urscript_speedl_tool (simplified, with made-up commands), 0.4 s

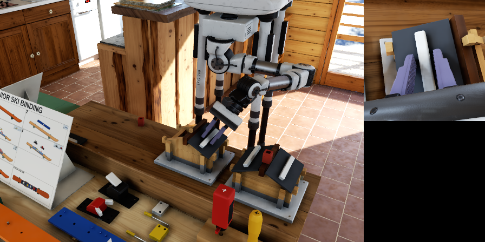R 93 636 936, -61 70 -37, -77 -42 48, 27. Base. Camera 750, 0 52 86, 100 0 0

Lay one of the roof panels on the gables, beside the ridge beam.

speedl(in_tool([0.026, 0.007, -0.029, 0.00, 0.00, 0.00]), a=5)
rq_move(193)
set_base([0.000, 0.000, 0.000])
